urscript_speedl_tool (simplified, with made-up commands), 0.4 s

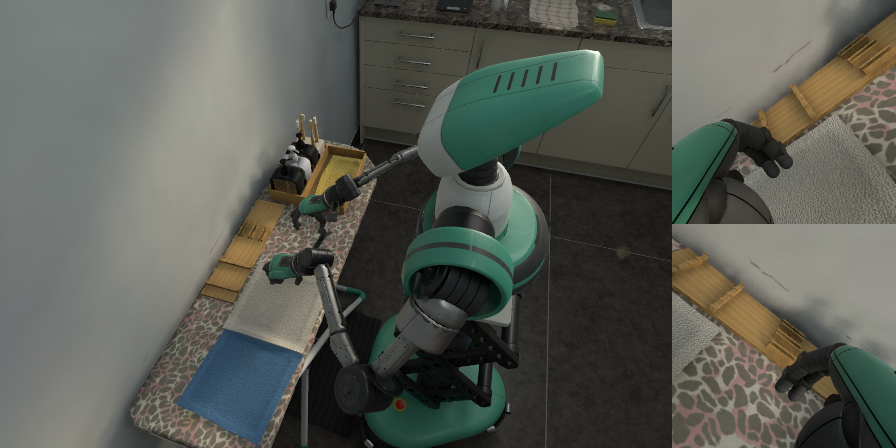R -134 1046 874, -12 99 -2, -96 -11 25, 57, tips 15 11 124, 23 83 125, 7 83 125, -10 40 66, -22 39 59. L -195 1046 688, -9 99 8, 93 11 -35, 57, tips 15 -11 124, 24 -83 125, 6 -83 125, -10 -40 66, -22 -39 60. Base. Camera 1903, -4 76 65, 100 5 0

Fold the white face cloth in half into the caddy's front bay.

right: speedl(in_tool([0.172, 0.026, 0.027, 0.12, -0.01, 0.02]), a=5)
right: rq_move(91)
right: set_thumb([0.000, -0.005, 0.000])
right: set_index([0.000, 0.007, 0.000])
right: set_middle([0.000, 0.007, 0.000])
right: set_ring([0.000, 0.000, 0.000])
right: set_little([0.000, 0.000, 0.000])
left: speedl(in_tool([-0.172, -0.011, 0.010, -0.13, 0.00, 0.02]), a=5)
left: rq_move(91)
left: set_thumb([0.000, 0.005, 0.000])
left: set_index([0.000, -0.007, 0.000])
left: set_middle([0.000, -0.005, 0.000])
left: set_ring([0.000, 0.000, 0.000])
left: set_little([0.000, 0.000, 0.000])
set_base([0.000, 0.000, 0.000])
